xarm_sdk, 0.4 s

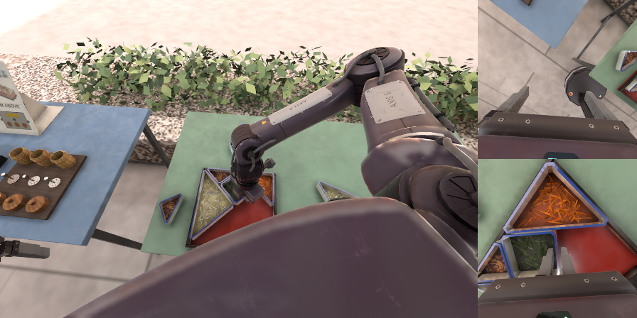R 323 -154 43, 0 -1 -100, -97 -26 0, 14. L 328 393 233, 0 0 -100, 0 -100 0, 110. Base. Head -25 58. Camera 115 -28 676, 48 -22 -85, -42 -91 0
right.set_servo_cartesian([322.6, -154.0, 42.9, 179.9, -0.3, -74.8])
right.set_gripper_position(107)
left.set_servo_cartesian([327.5, 393.4, 233.5, 179.9, 0.2, 0.0])
left.set_gripper_position(850)
base.move(0.0, 0.0, 0.0)
head.move(-25.0, 57.9)

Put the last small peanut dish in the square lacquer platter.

right.set_servo_cartesian([327.9, -135.1, 91.0, 180.0, -0.2, -71.5])
left.set_servo_cartesian([327.6, 393.4, 233.6, 179.9, 0.1, 0.0])
head.move(-24.8, 57.9)
